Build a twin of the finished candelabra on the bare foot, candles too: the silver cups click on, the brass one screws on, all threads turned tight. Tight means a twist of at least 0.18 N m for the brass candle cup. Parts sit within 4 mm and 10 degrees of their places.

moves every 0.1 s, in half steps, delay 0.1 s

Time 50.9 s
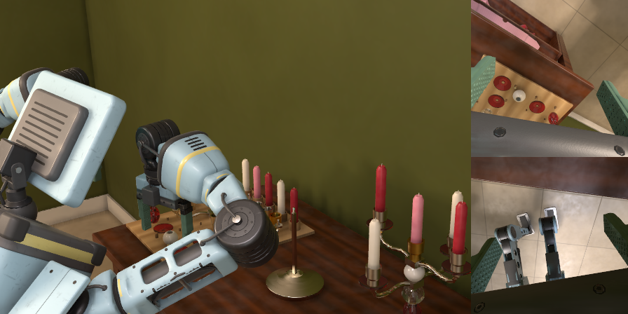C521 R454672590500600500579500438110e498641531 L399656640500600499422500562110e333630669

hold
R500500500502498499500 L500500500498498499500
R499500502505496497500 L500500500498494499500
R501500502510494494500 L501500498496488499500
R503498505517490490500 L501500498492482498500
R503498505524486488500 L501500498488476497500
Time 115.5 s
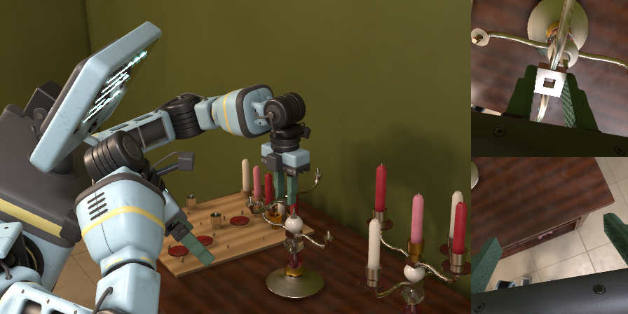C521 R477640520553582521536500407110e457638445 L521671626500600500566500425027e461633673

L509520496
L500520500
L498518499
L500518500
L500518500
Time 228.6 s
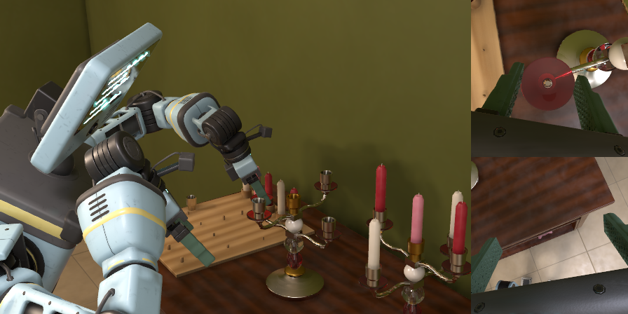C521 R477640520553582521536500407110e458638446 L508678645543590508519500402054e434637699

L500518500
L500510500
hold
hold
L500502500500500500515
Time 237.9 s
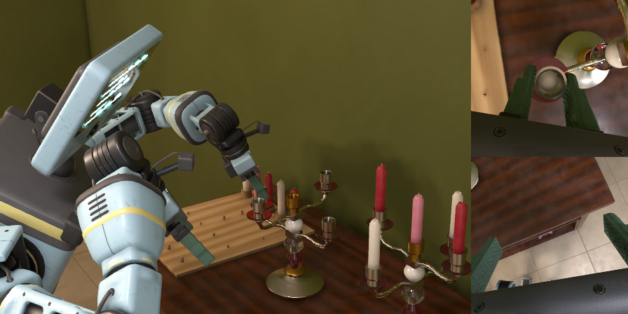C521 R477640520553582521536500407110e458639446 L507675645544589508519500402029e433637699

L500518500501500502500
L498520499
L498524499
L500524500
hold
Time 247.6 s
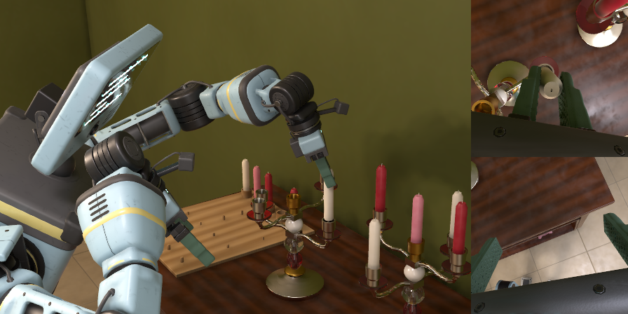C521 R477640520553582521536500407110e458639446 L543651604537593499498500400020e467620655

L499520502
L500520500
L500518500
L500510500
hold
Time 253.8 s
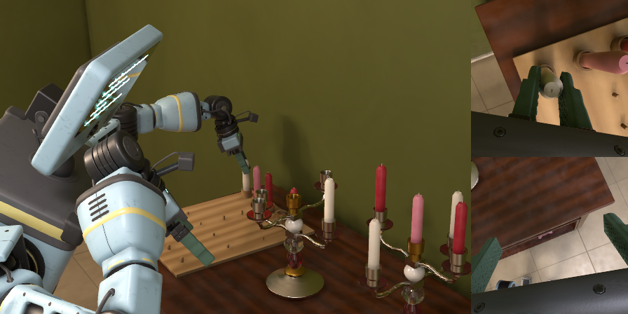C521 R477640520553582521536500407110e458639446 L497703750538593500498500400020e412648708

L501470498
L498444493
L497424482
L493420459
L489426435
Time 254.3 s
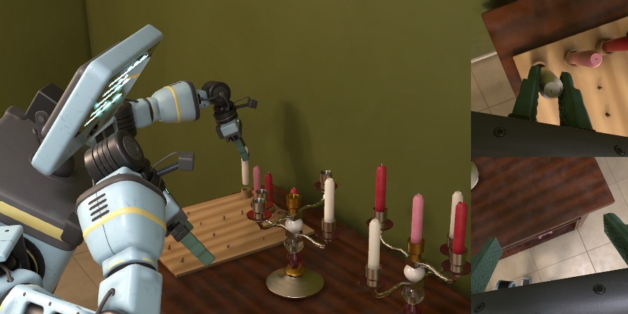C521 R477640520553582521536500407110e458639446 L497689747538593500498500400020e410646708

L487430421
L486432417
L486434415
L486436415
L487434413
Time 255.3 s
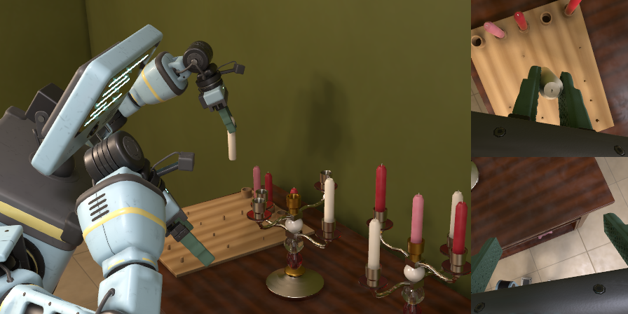C521 R477640520553582521536500407110e458639446 L489652702538593500498501400020e402642709

L496470397e527480493
L499488392e529486494
L505504393e536484491
L513514394e543482489
L525516395e554478484
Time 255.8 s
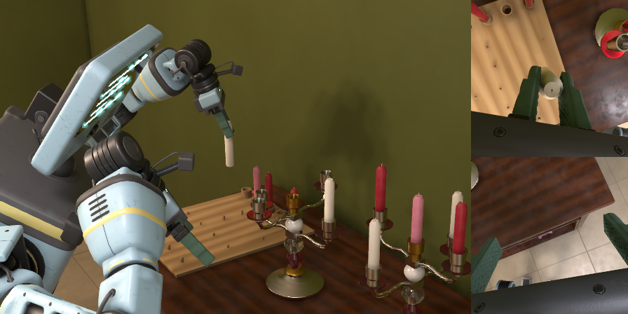C521 R477640520553582521536500407110e458639446 L488647674537593500498501400020e409637708

L538510401e567476477
L549502416e573470469
L555496430
L545492452501500498500
L528496473
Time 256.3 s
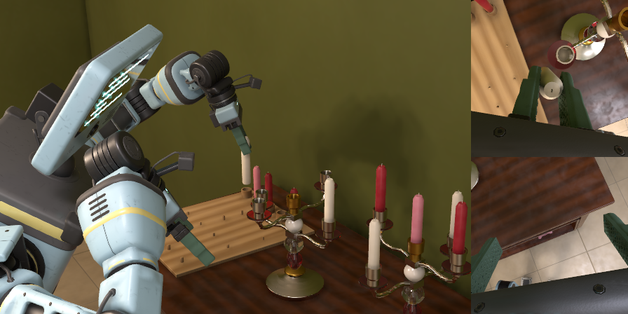C521 R477640520553582521536500407110e458639446 L500649650537593499498500400020e427630701

L511498489
hold
hold
L510500494
L521502485
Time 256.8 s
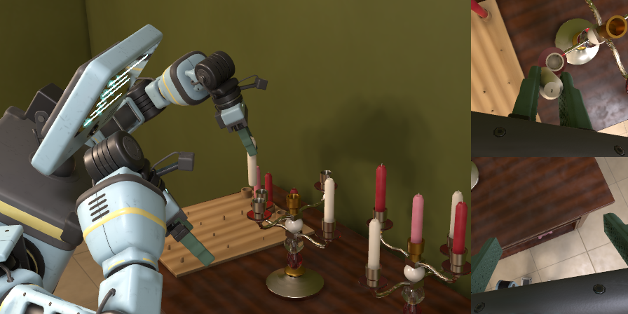C521 R477640520553582521536500407110e458639446 L502648648537593500498500400020e431629698

L526508482
L523516484
L513520489
L505520497
L500520500
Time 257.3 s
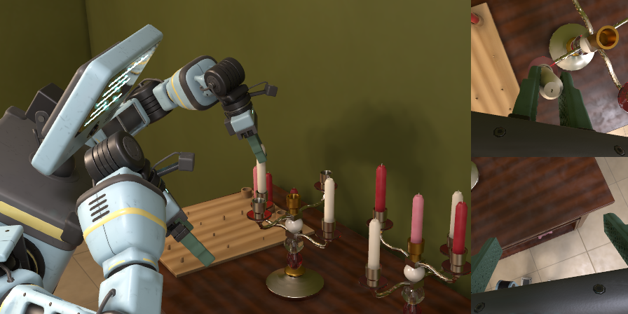C521 R477640520553582521536500407110e458639446 L507652644537593500498500400020e436629696

L499522502
L500520500
L500516500
L500510500
hold
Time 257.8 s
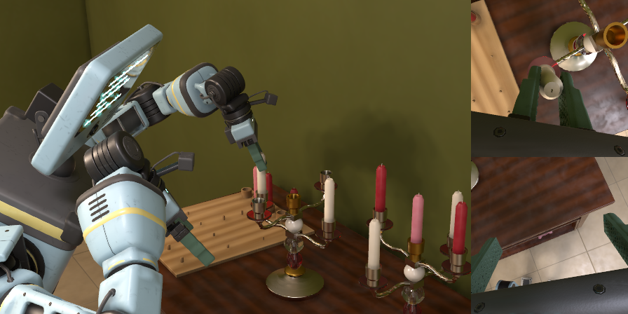C521 R477640520553582521536500407110e458639446 L507657644537593500498500400020e435631697

hold
L501500498500500500517
hold
hold
hold
L500498500
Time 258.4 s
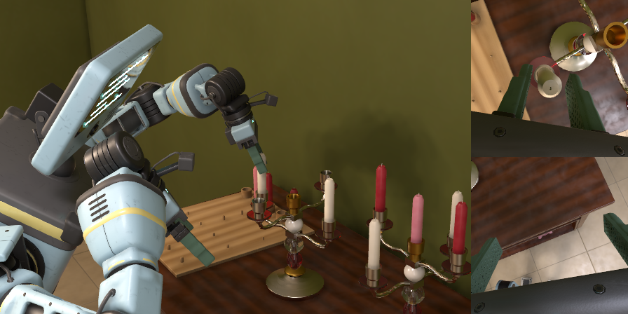C521 R477640520553582521536500407110e458639446 L507657644537593500498500400037e436631697

L500488500
L499470502
L500446508
L500428521e498470493
L498432545
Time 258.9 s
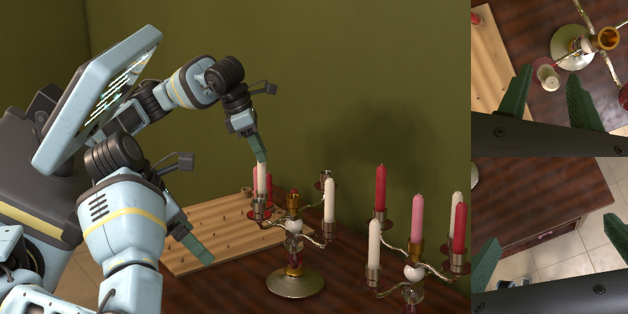C521 R477640520553582521536500407110e458639446 L507649645537593500498500400037e436629696

L497454570
L496498586
L497538591
L497558591
L497558591
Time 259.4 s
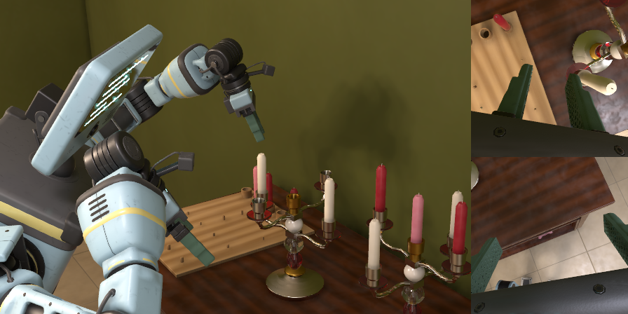C521 R477640520553582521536500407110e458639446 L507646666537593499498500400037e428630700

L497558591
L497558591
L497560591
L497558591
L497558591
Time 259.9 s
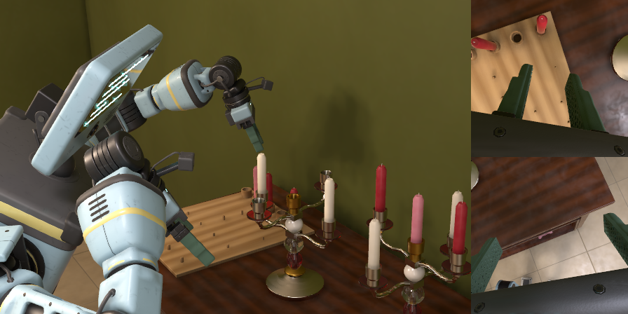C521 R477640520553582521536500407110e458639446 L507662691537593500498500400037e416639706

L495558590
L496558588498500499500
L497558591
L497558591
Re502500501 L496556588e500502500
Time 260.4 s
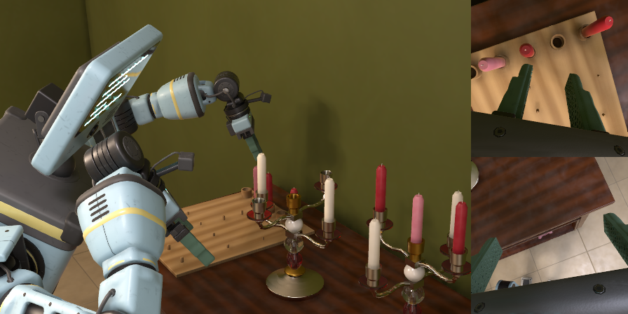C521 R477640520553582521536500407110e458639446 L506678716538593498498499400037e410644708

L498552582
L498546574
L498534551
L500520531
L500508515
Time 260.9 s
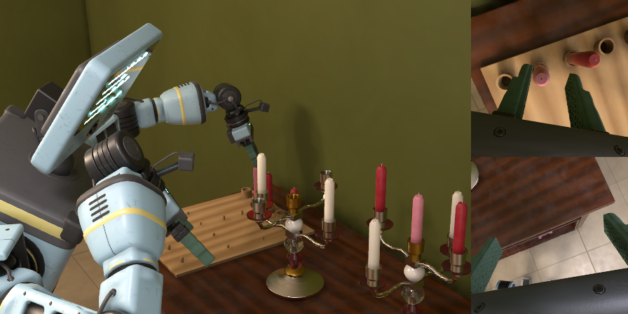C521 R477640521553582521536500407110e458639446 L506690735538593499498499400037e412645708

hold
hold
L500512500
L500526500
L500540500
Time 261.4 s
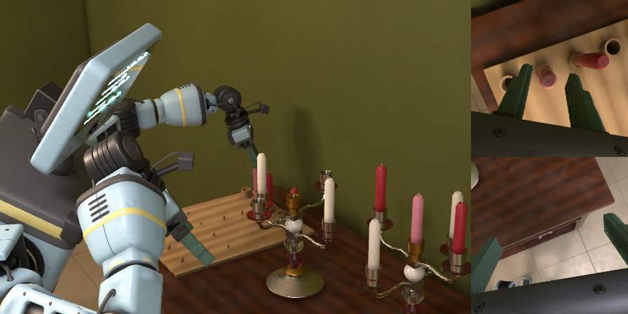C521 R477640520553582521536500407110e458639446 L506693736538593499498500400037e413646707

L500546500
L500540500
L500526500
L500512500
hold
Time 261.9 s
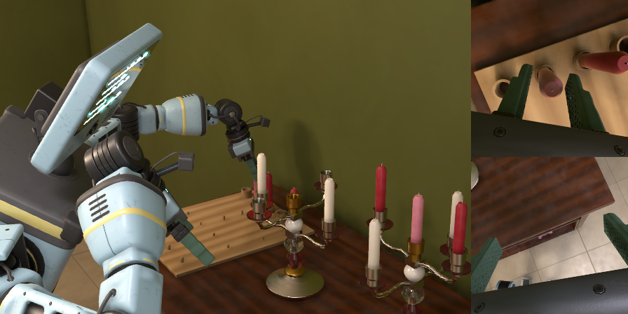C521 R477640520553582521536500407110e458639446 L506702736538593499498500400037e413648707

hold
L500498500502500501475
hold
hold
hold
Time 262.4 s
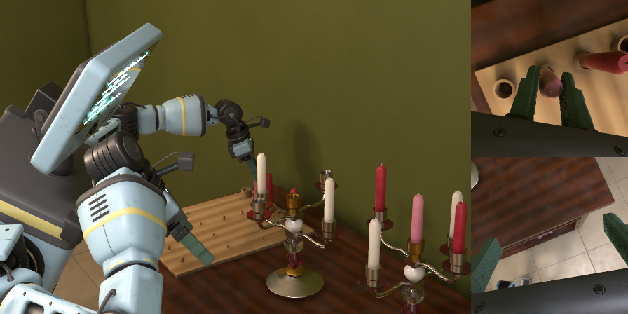C521 R477640520553582521536500407110e458639446 L506702736538593500498500400020e413648707

hold
hold
L500488500
L500472500
L500444500
L501420498
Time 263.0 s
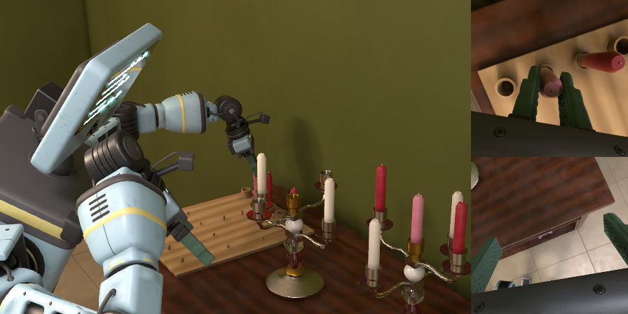C521 R477640520553582521536500407110e458639446 L505698736538593500498500400020e413647708

L501404498
Re502500501 L502398494e516472494
L505402474e514472494
Re497496497 L508414448e509478496
L511438424499500502500e501486496
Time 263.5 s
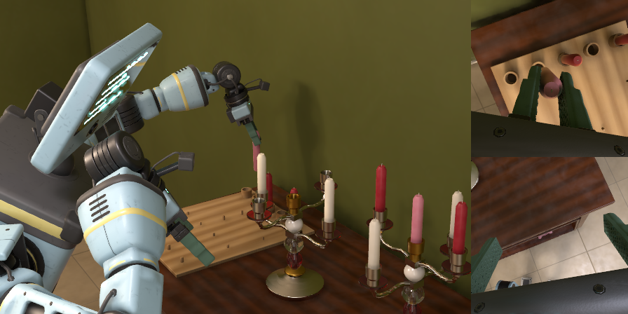C521 R477640521553582521536500407110e458639447 L506672732538593500498500400020e415641707

L514458406
L516470399
L517472397
L515470396
L515470396
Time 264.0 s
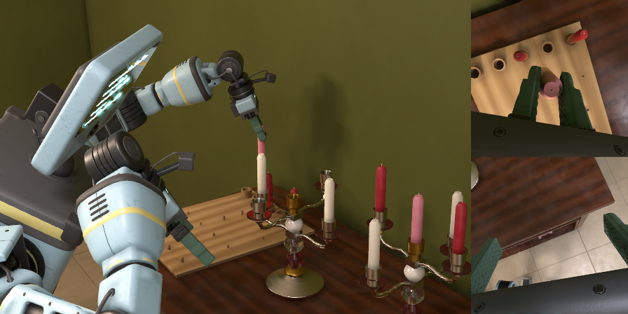C521 R477640520553582521536500407110e458639446 L510661706537593500498500400020e417639706

L517470397
L515472396e531480486
L515472396e534474483
L514470398
L515470396500500500500
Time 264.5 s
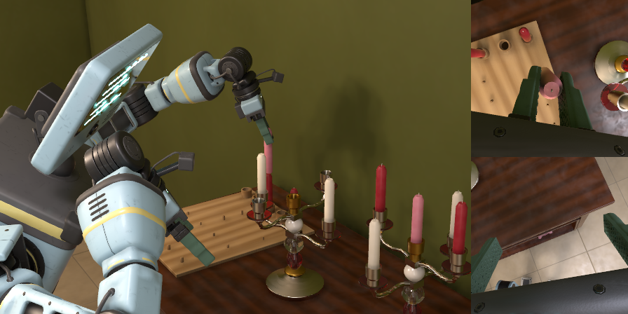C521 R477640520553582521536500407110e458639446 L513653677537593499498500400020e425634702

L517470397
L516472399
L514470398e549466460
L515468396
L514470398
